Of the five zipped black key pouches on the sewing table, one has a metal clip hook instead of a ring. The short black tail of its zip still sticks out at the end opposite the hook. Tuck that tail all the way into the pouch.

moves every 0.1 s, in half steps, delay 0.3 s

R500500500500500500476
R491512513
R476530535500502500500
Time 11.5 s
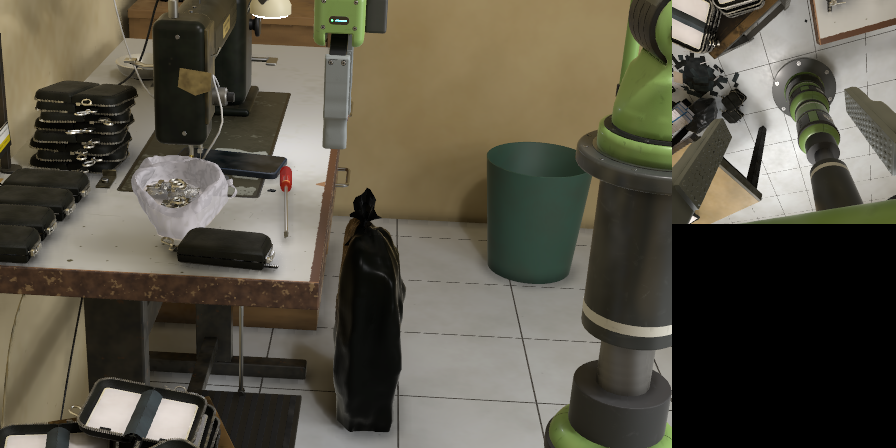C523 R501589520500600500503500600104

R457552557500504500500
R447568569500506500500
R444578575500506500500
R444582575500506500500
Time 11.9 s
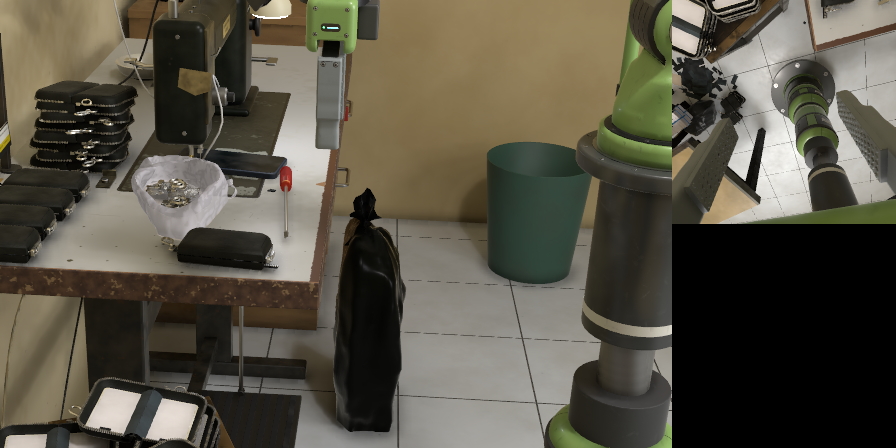C523 R499593524500600500503500600082

R447586572502506501500
R449592568502506501500
R455594562502508501500
R461590550499508502500
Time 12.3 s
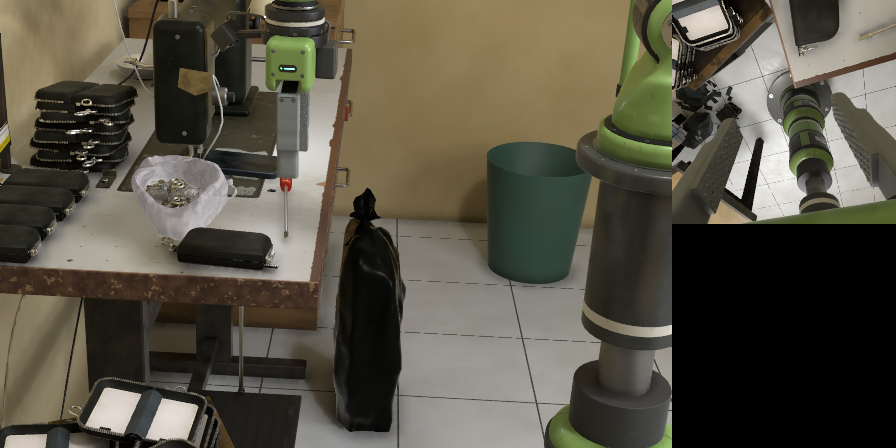C523 R488608538501600499507500600080

R470576536501506503500
R480562526501504503500
R488540514
R496518507500502500500
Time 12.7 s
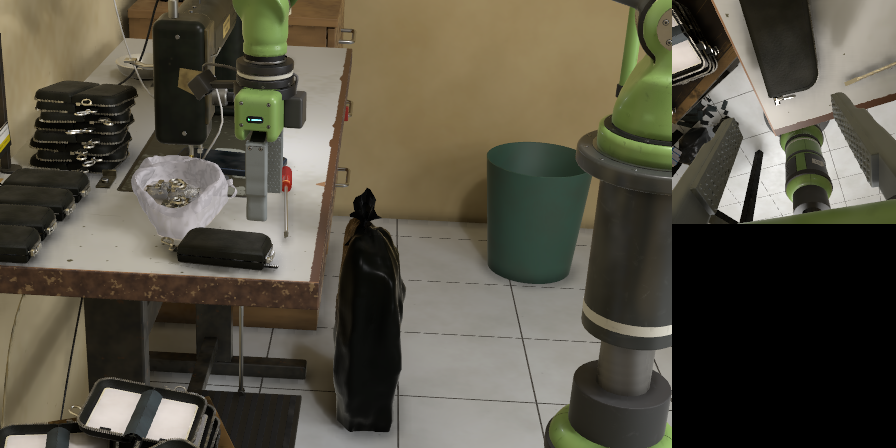C523 R480626550501600499512501599080

hold
hold
R498502499
R499514497
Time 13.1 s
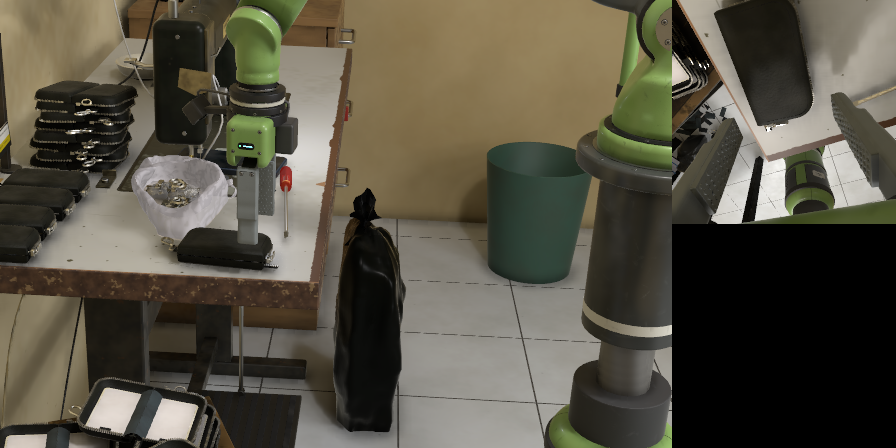C523 R478633552500600500514500599080

R497530496
R497540496
R496544498
R498534499
R500524500
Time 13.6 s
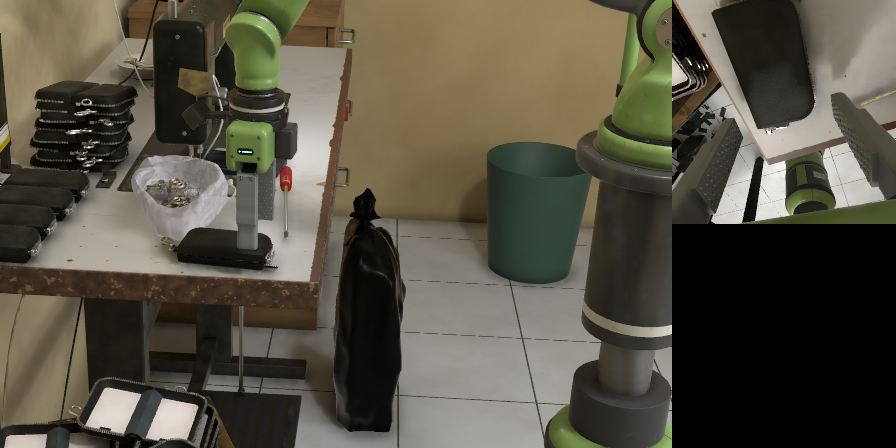C523 R478635552500600500514500599080

hold
hold
hold
R500500500500500500468
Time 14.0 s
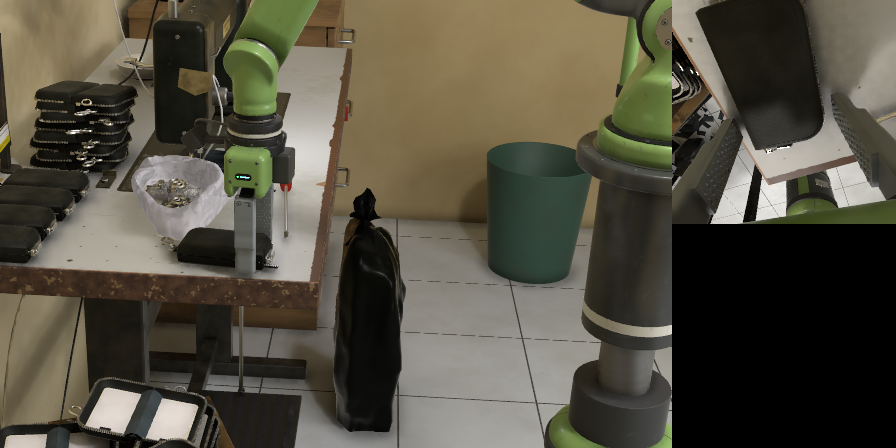C523 R478642552500600500514500599080

hold
hold
hold
hold
hold
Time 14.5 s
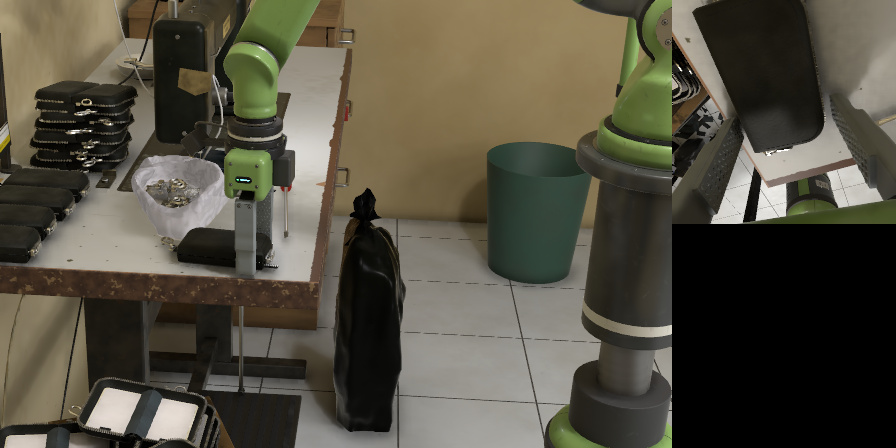C523 R478642552500600500514500599073

hold
hold
hold
hold
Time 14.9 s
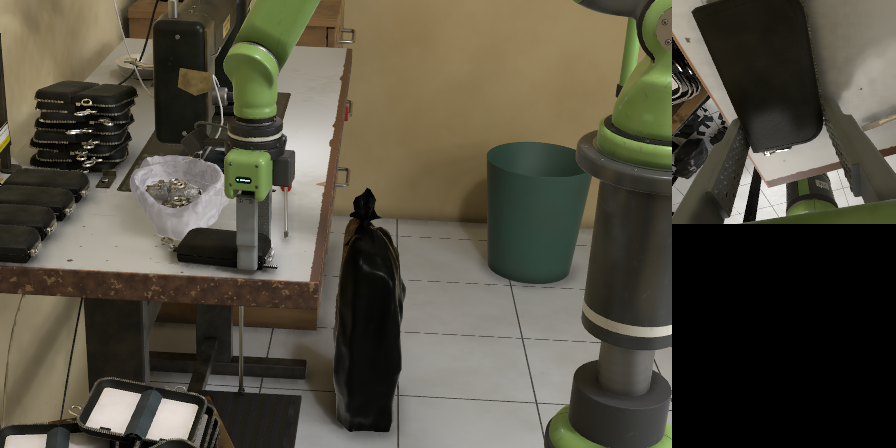C523 R478642552500600500514500599061

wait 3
R499490497505488498500
R497482492512474495500
R496476482518454491500
R497476476522438489500
R500480469524428488500
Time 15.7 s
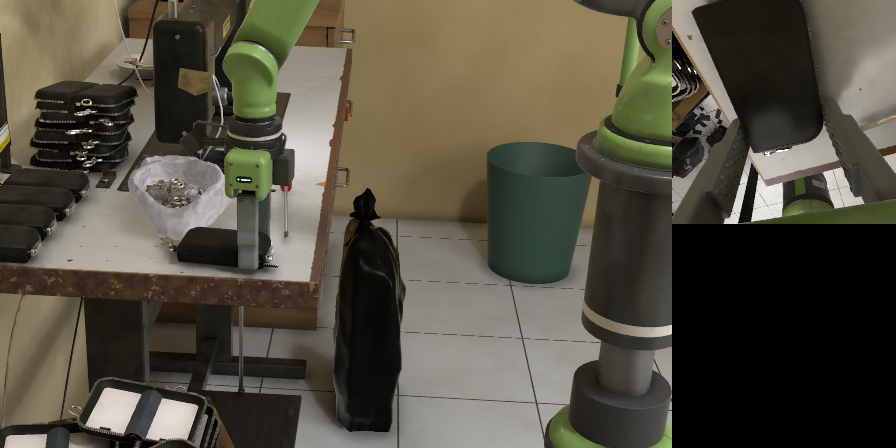C523 R478641552501600502509498600061

R507486465523426489500
R512494463521426490500
R517500462517424489500
R523506460515424488500
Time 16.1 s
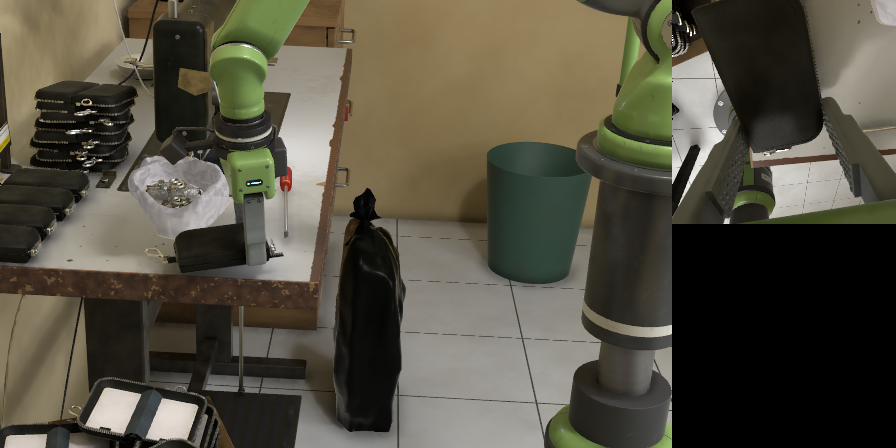C523 R477637547505598518468485593061

R528510458513424488500
R530514459510422489500
R533518461508424488500
R536522465505424487500
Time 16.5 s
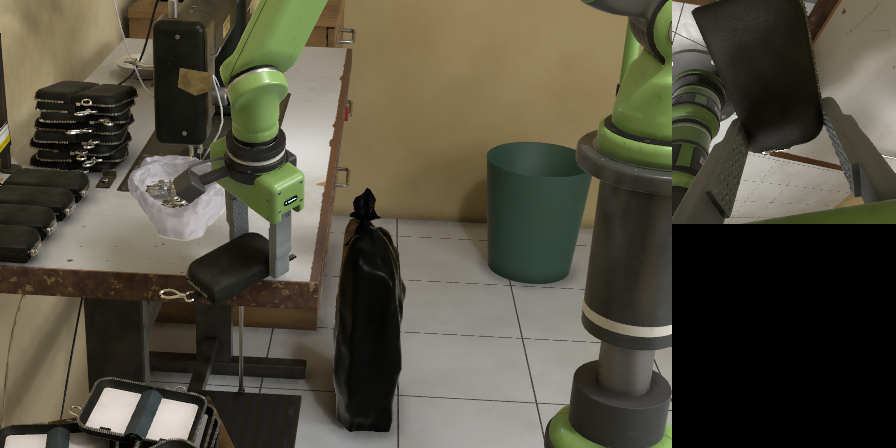C523 R481637539499595530425479563061

R540526466503424486500
R539528473500424487500
R540530475500424487500
R539532482499424484500
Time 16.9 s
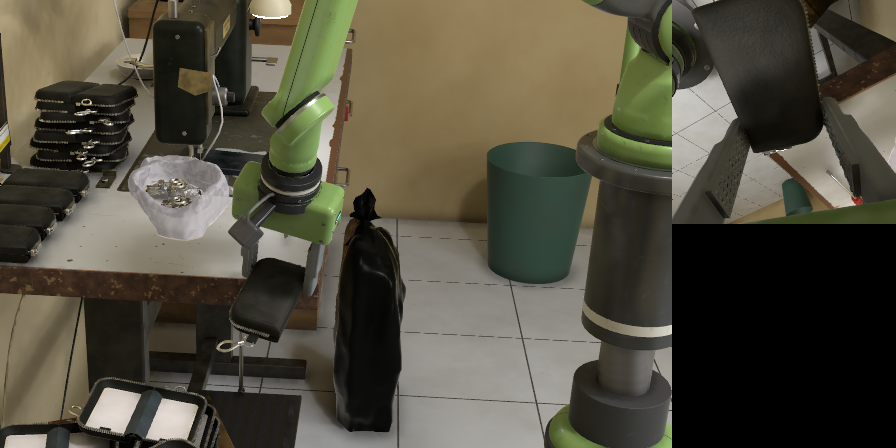C523 R487641532490594532402485516061

R536532487497426483500
R529532492497434485500
R523530498496444487500
R509530505497466492500
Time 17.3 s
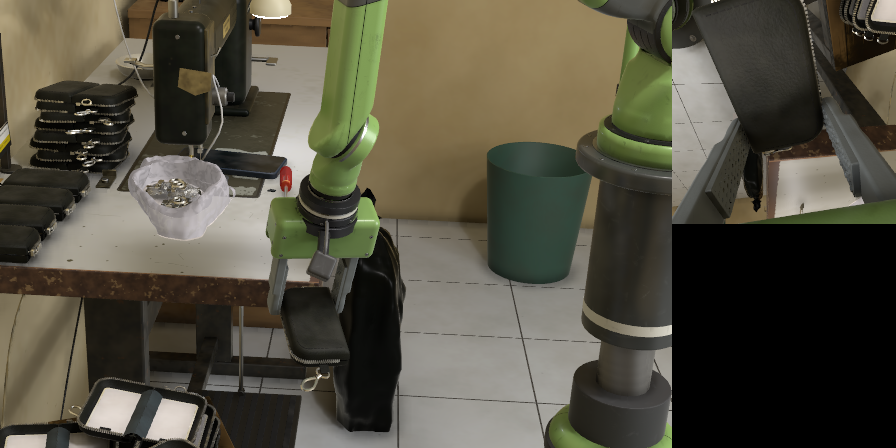C523 R495647527485595526406494466061

R501528507
R495518504
hold
hold
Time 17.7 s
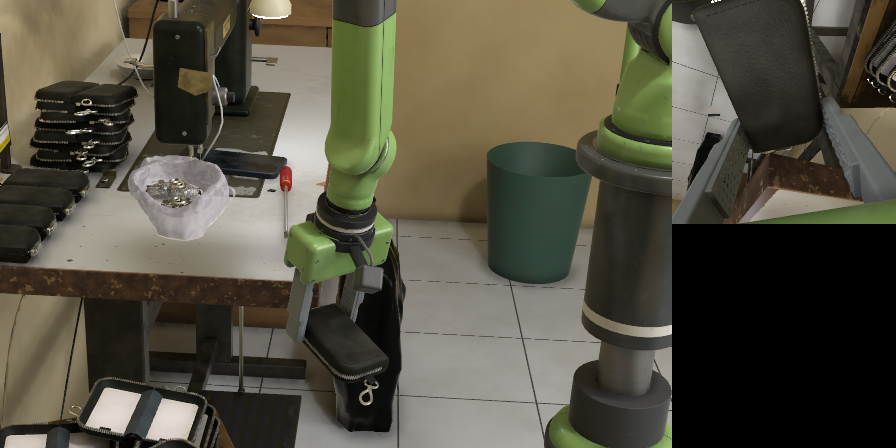C523 R498653527485597518422500438061

hold
R499498502
R498498504
R495498506
R492498507
R492498507
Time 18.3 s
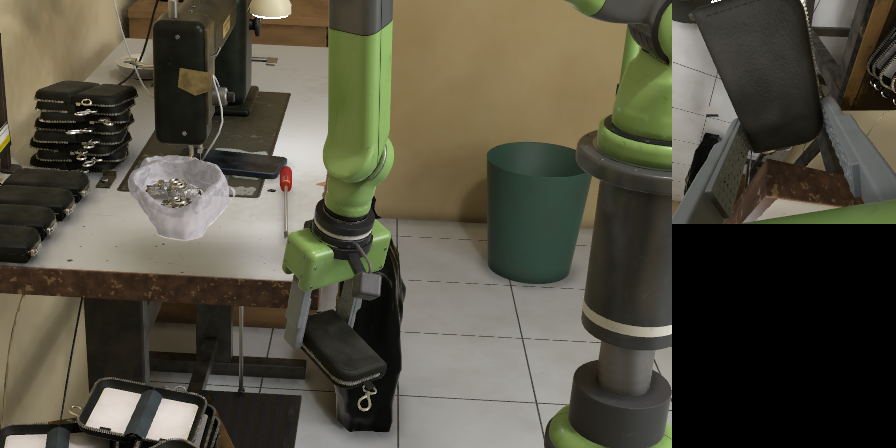C523 R498655527485597518422500438061

R491498509
R493498510
R492500512
R495500511
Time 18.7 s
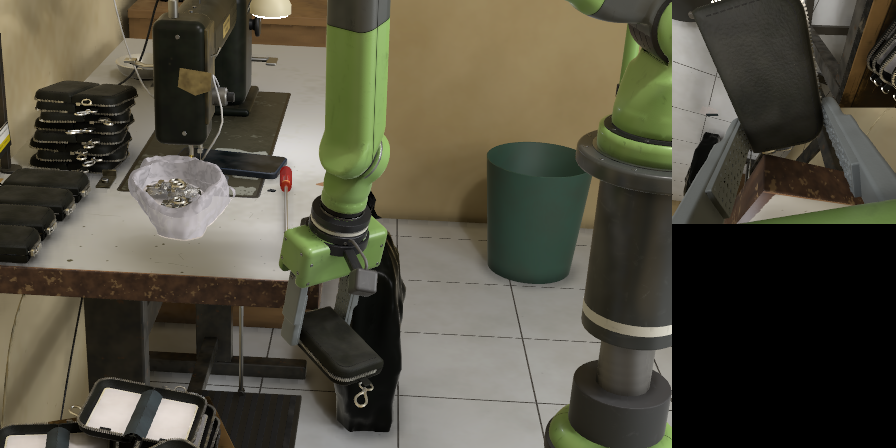C523 R497654528485597518422500438061

R497500510
R497498510
R496498512502500501500
R496498512
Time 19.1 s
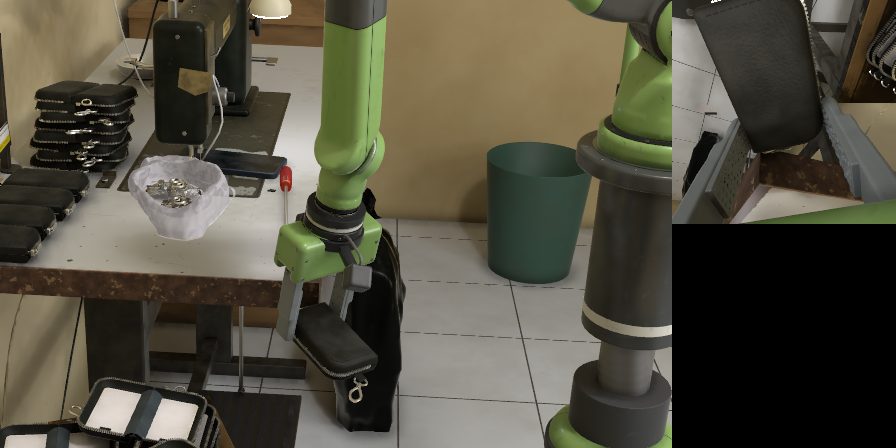C523 R495654530485597518422500438061

R496498512
R496498512
R497498510
hold
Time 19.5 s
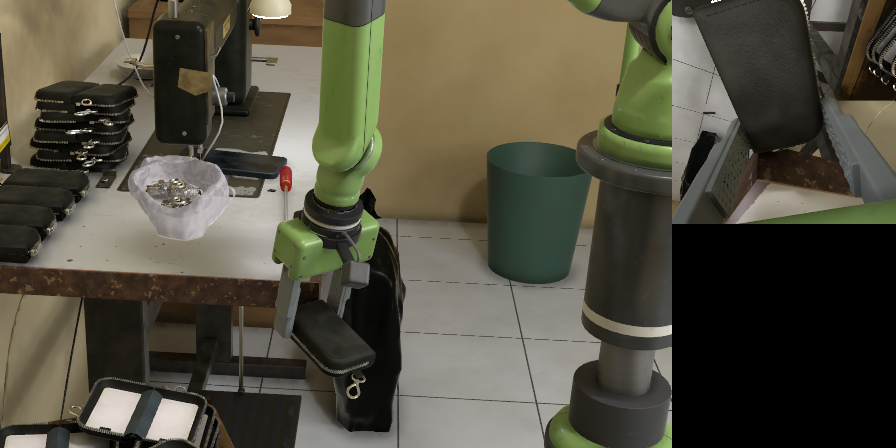C523 R495654531485597518422499437061

hold
R503500499
R510502494
R521506490
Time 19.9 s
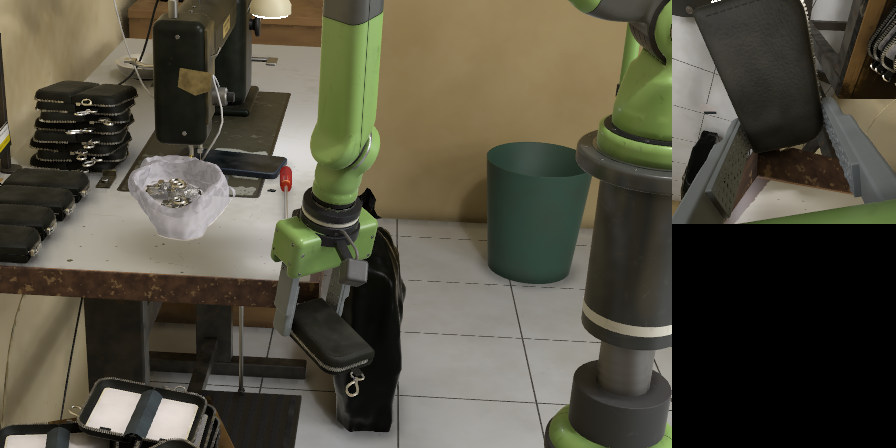C523 R495654532485597518422500438061

R527506491
R536504505
R540502518
R541500530
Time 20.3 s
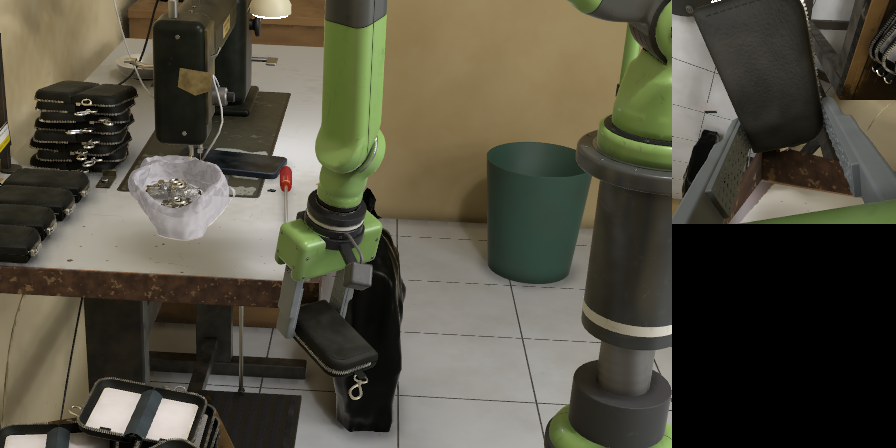C523 R496654531484597519422500438061

R534498531
R519496528
R504494522
R493496510501500498500
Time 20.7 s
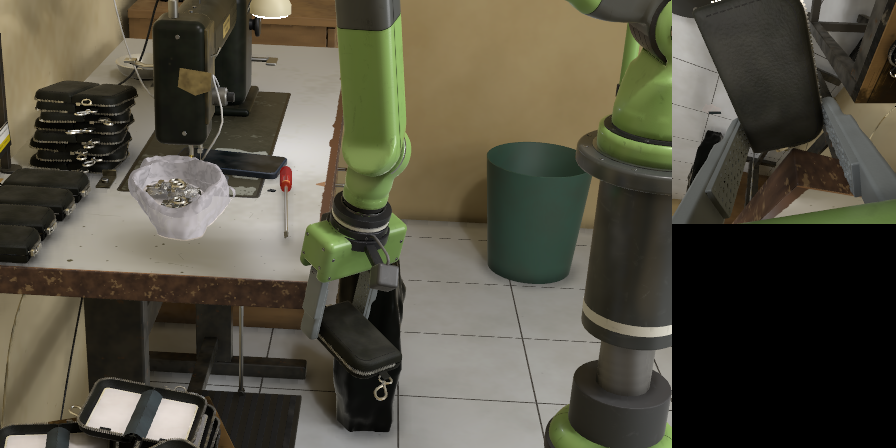C523 R503655534484597519422500438061

R485498499
R483500489
R484500487
R486500488
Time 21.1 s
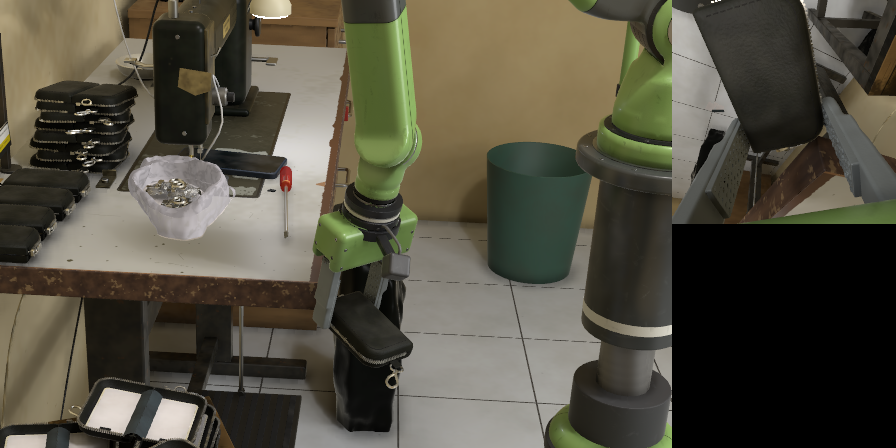C523 R505654538485597519422500438061

R487498491
R488498494
R491498495
R495500497
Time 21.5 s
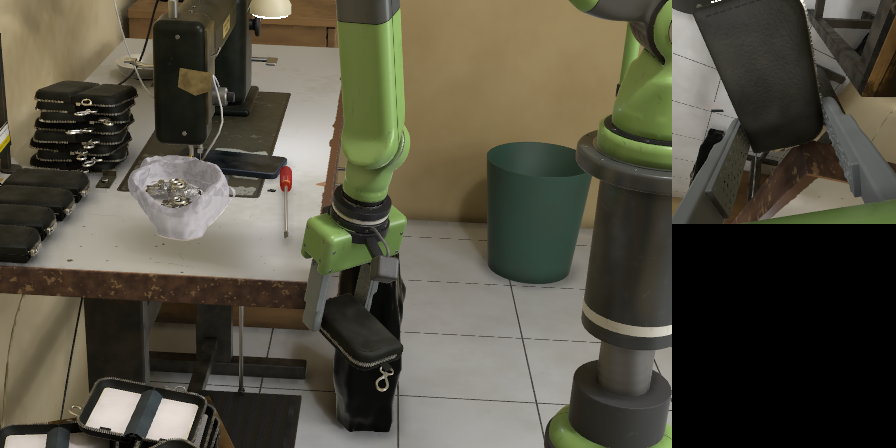C523 R502654536486597519422501438061

hold
hold
R506498492
R512494486499502502500
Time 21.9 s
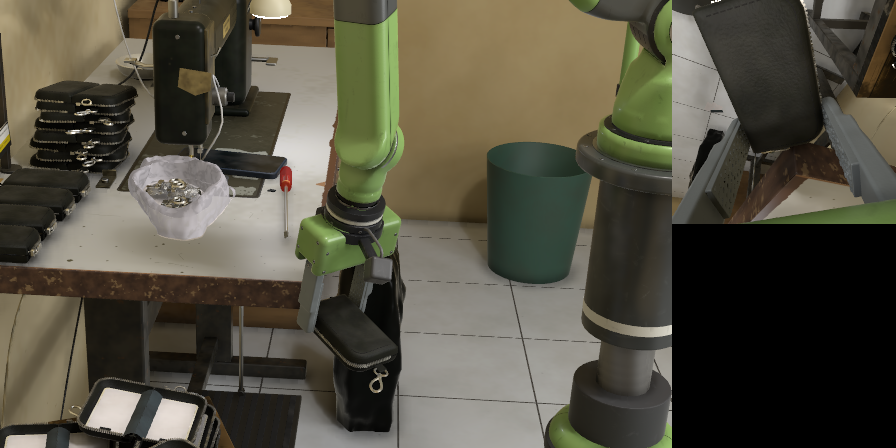C523 R501654535486597519422501438061

R508480480502510505500
R498464481504524506500
R482460486505544512500
R470464493506564514500
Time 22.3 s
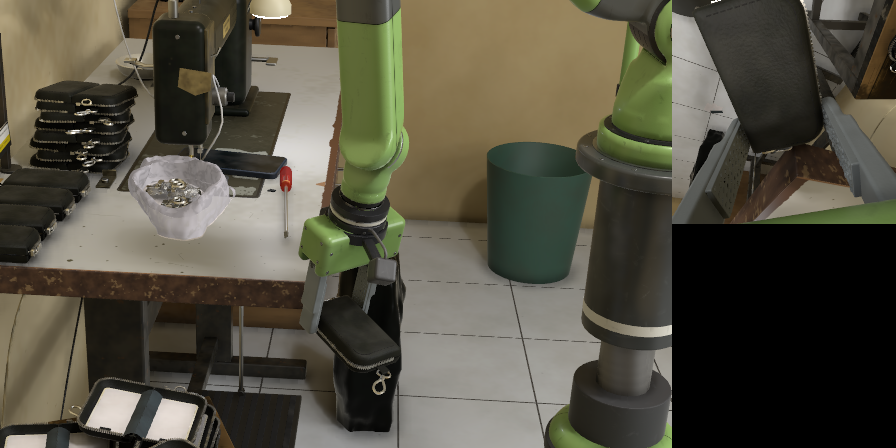C523 R502653533485597519421500439061

R461470502507574517500
R457472509505576516500
R456474516503576517500
R456474520501578516500
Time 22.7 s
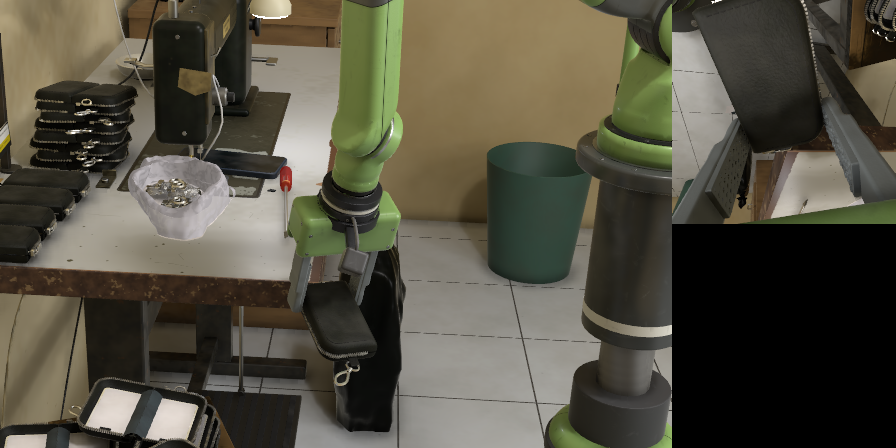C523 R498646531485595528406495467061

R458476526499578515500
R459478528495578513500
R459482531494576512500
R463486533491576513500
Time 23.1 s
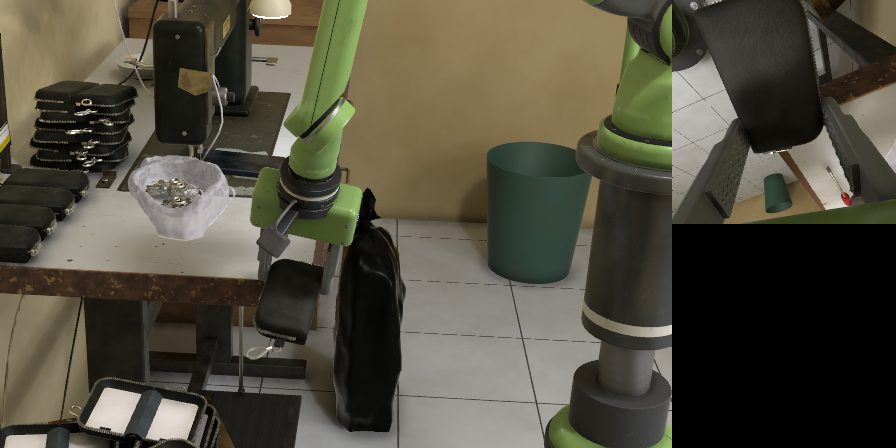C523 R490641534491593536403484517061

R467490533489576512500
R471494535486574513500
R476500535482574513500
R481504533479572514500
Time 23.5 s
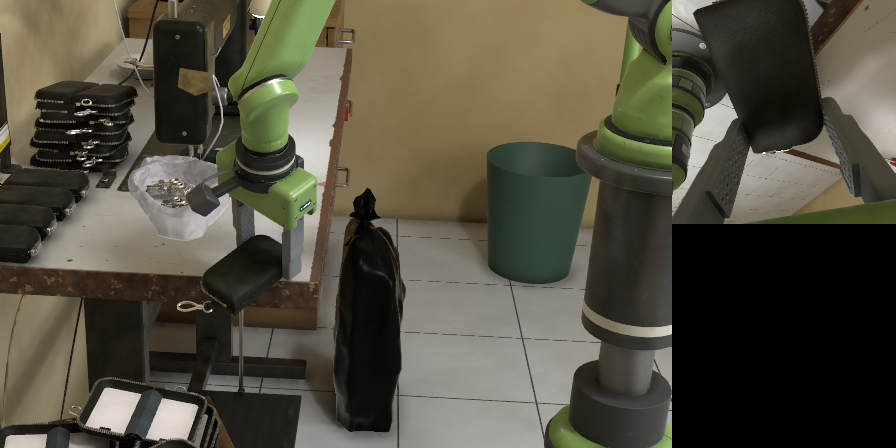C523 R482637541501594534426478564061

R486510531477572515500
R493516528477570515500
R499520524477562515500
R503520517478552513500
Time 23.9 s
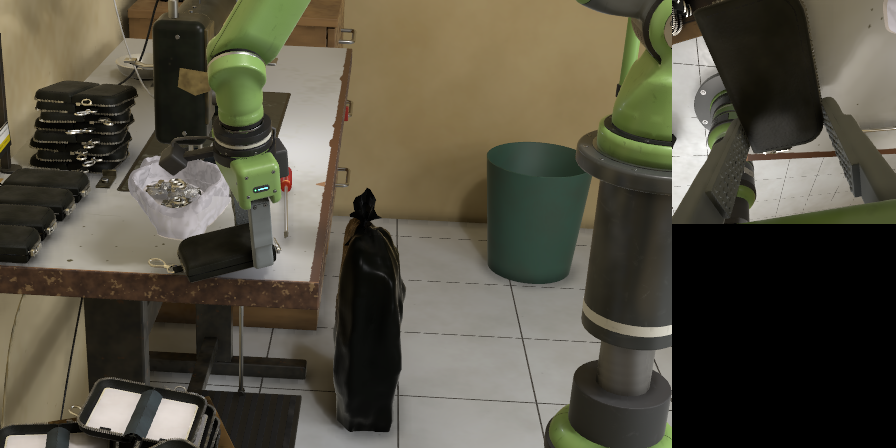C523 R478637547507598520468484593061

R503518511484534510500
R502514505491520504500
R499508502
hold
